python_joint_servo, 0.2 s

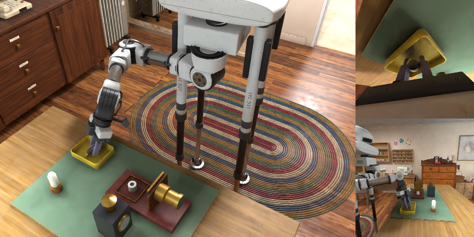R joints 102 87 -85 127 -110 86 -118, 605 -295 37, 30 -24 -92, 62 79 0, 26. Torso joints 562. Base. Camera 1250 322 946, -68 -30 -67, -40 92 0
arm.servo_j([1.783, 1.513, -1.480, 2.215, -1.912, 1.499, -2.052])
arm.gripper.move(0.026)
torso.move(0.562)
base.move(0.000, 0.000, 0.000)

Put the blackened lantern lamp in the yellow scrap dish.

arm.servo_j([1.787, 1.507, -1.495, 2.220, -1.913, 1.499, -2.049])
arm.gripper.move(0.023)
